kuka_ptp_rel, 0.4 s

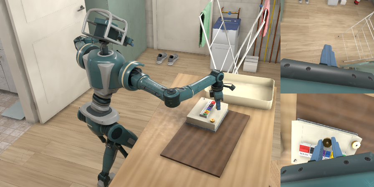R joints 97 100 -90 87 -96 92 37, 317 -644 115, 7 -9 -99, -77 -64 0, 23. L joints 78 67 -74 106 53 -62 -129, 586 352 154, 73 6 -68, 10 -99 2, 0. Torso joints 353. Base. Camera -1037 -1394 1173, 59 61 -53, 70 -72 -5

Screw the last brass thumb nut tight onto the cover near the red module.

R: PTP_REL {A1 -2.38, A2 -3.17, A3 1.22, A4 12.89, A5 4.56, A6 -5.43, A7 -21.59}
R: GRIP(13.5)
